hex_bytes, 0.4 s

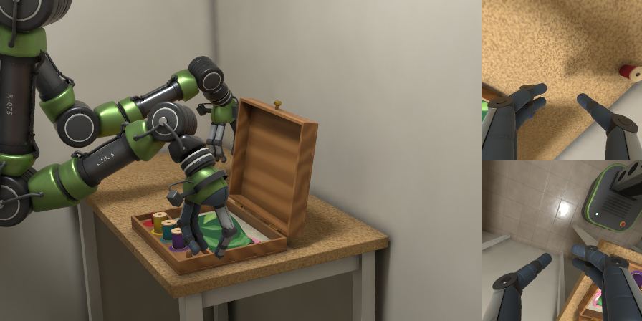R -79 552 1332, 0 100 0, -78 0 63, 30, tips 0 -24 145, 12 23 146, -12 23 147. L -57 571 2019, 1 100 -2, 58 1 81, 46, tips 0 32 145, 12 -31 146, -12 -31 146. Base. Camera 674, -1 28 96, 100 4 0

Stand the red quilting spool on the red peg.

800800800800800800C318008008008008008008008008008DAC647F380583268CA2D800800800800800800800800800800800800
